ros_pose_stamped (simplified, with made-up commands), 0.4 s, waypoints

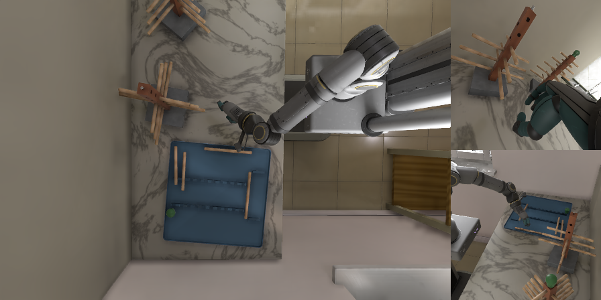R 496 130 196, 22 0 -98, 62 -77 14, 10, tips 15 23 90, 14 55 91, 6 37 62. Base. Camera 516 226 1106, -3 3 -100, -100 -1 3
pose: {position: {x: 0.4958, y: 0.1296, z: 0.1959}, orientation: {x: 0.936, y: 0.334, z: 0.104, w: 0.038}}
gripper: {position: 0.0100}
thumb: {thumb_x: 0.0148, thumb_y: 0.0235, thumb_z: 0.0901}
index: {index_x: 0.0145, index_y: 0.0553, index_z: 0.0913}
middle: {middle_x: 0.0056, middle_y: 0.0369, middle_z: 0.0622}
base: {forward: 0.0000, left: 0.0000, turn_left: 0.000}

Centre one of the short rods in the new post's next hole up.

pose: {position: {x: 0.4315, y: 0.2717, z: 0.1355}, orientation: {x: 0.852, y: 0.517, z: 0.069, w: 0.032}}
gripper: {position: 0.0103}
thumb: {thumb_x: 0.0148, thumb_y: 0.0234, thumb_z: 0.0901}
index: {index_x: 0.0144, index_y: 0.0553, index_z: 0.0906}
middle: {middle_x: 0.0056, middle_y: 0.0369, middle_z: 0.0618}
base: {forward: 0.0000, left: -0.0001, turn_left: 0.000}
